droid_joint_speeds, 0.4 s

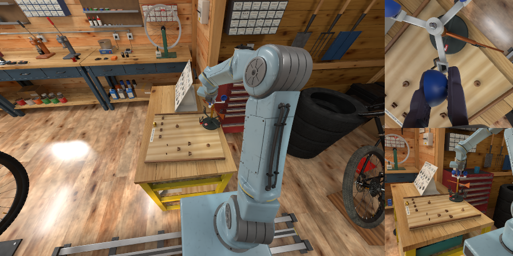R joints 11 26 21 100 -51 50 -125, 616 -9 262, 34 -24 -91, -59 -81 -1, 18. Torso joints 583. Base. Camera 18 176 709, 67 -8 -74, -11 -99 0

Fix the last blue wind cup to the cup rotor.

[0.03, 0.06, 0.01, -0.08, 0.01, 0.03, -0.10, 0.99, 0.000, 0.000, 0.000, 0.000]
